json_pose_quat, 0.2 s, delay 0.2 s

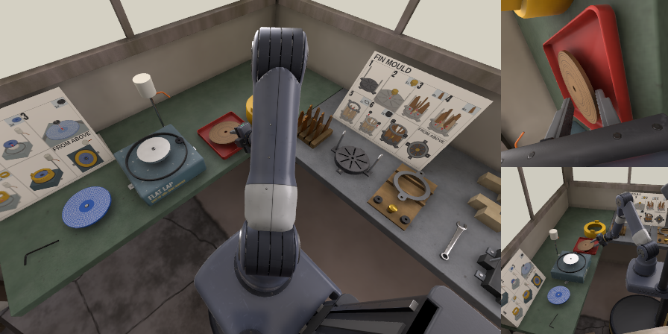R 501 -248 45, 81 1 -58, -58 -1 -81, 36. Base. Camera -5 105 714, 43 -37 -82, -65 -76 0
{"arm": {"position": [0.501, -0.248, 0.045], "rotation": [0.324, -0.634, 0.625, -0.321], "gripper": 0.036}, "base": [0.000, 0.000, 0.000]}

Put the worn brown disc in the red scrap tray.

{"arm": {"position": [0.503, -0.248, 0.036], "rotation": [0.247, -0.664, 0.661, -0.246]}}
